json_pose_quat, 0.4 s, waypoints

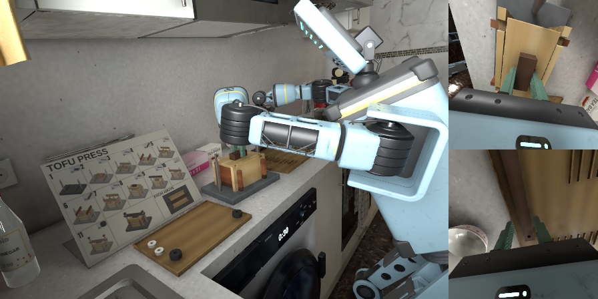R 618 -421 78, -1 0 -100, -98 20 1, 41. L 536 27 137, -1 -1 -100, 95 -32 0, 29. Base. Camera 70 908 459, 49 -82 -29, -87 -48 -11
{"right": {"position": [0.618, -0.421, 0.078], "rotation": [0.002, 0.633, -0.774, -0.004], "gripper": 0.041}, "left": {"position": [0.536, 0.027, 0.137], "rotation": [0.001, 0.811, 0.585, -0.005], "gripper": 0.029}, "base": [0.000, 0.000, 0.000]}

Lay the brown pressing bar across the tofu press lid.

{"right": {"position": [0.618, -0.420, 0.077], "rotation": [0.003, 0.633, -0.774, -0.004]}, "left": {"position": [0.536, 0.028, 0.132], "rotation": [0.002, 0.811, 0.585, -0.004], "gripper": 0.001}}
